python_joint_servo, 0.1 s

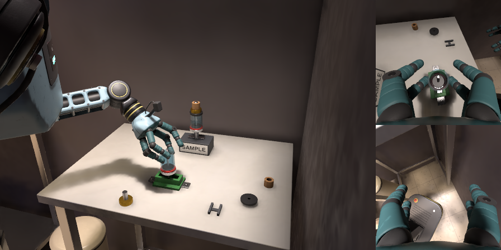R joints -41 14 -2 104 47 -33 45, 280 -193 818, 49 38 -78, 46 -88 -14, 112, tips 19 -66 131, 19 66 131, -19 66 131, -19 -66 131. L joints -30 8 9 122 53 -66 28, 369 178 969, 47 -57 -67, -77 -63 0, 54, tips 19 35 131, 19 -35 131, -19 -25 129, -19 26 130. Torso joints 889. Base. Camera 139 -546 1401, 34 84 -42, 93 -38 -2
right.servo_j([-0.715, 0.239, -0.041, 1.808, 0.818, -0.577, 0.784])
right.gripper.move(0.112)
right.move_thumb(0.019, -0.066, 0.131)
right.move_index(0.019, 0.066, 0.131)
right.move_middle(-0.019, 0.066, 0.131)
right.move_ring(-0.019, -0.066, 0.131)
left.servo_j([-0.518, 0.144, 0.164, 2.125, 0.922, -1.160, 0.487])
left.gripper.move(0.054)
left.move_thumb(0.019, 0.035, 0.131)
left.move_index(0.019, -0.035, 0.131)
left.move_middle(-0.019, -0.025, 0.129)
left.move_ring(-0.019, 0.026, 0.130)
torso.move(0.889)
base.move(0.000, 0.000, 0.000)

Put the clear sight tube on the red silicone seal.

left.gripper.move(0.056)
left.move_thumb(0.019, 0.037, 0.131)
left.move_index(0.019, -0.037, 0.131)
left.move_middle(-0.019, -0.012, 0.124)
left.move_ring(-0.019, 0.012, 0.125)
